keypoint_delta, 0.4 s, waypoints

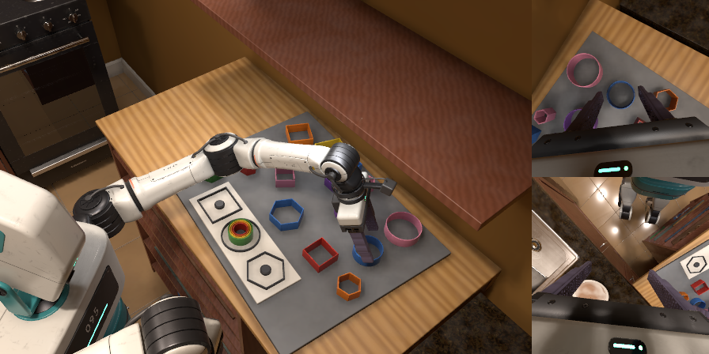R -94 738 207, 0 100 0, 21 0 98, 128. L 234 944 628, 35 93 -10, -26 0 -96, 79. Base. Camera 1911, 0 75 66, 100 0 0

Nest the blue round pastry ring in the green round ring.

R500500500 L500528501505499512498499487
